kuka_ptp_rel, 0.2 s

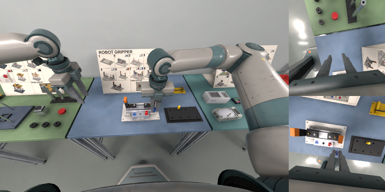R joints 94 27 -84 131 98 -94 104, 418 -74 115, -1 -1 -100, -1 -100 1, 13. L joints 113 58 -102 125 104 -89 -26, 482 291 157, 0 0 -100, 100 -3 0, 43. Torso joints 656. Base. Camera 134 -3 530, 67 -4 -74, -6 -100 0

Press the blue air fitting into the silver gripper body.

R: PTP_REL {A1 0.39, A2 -6.54, A3 -0.60, A4 -5.73, A5 -0.42, A6 0.34, A7 0.78}
R: GRIP(0.3)
L: PTP_REL {A1 0.14, A2 -0.02, A3 0.07, A4 -0.05, A5 0.16, A6 -0.12, A7 -0.01}
SET_torso({t1 -1.4})
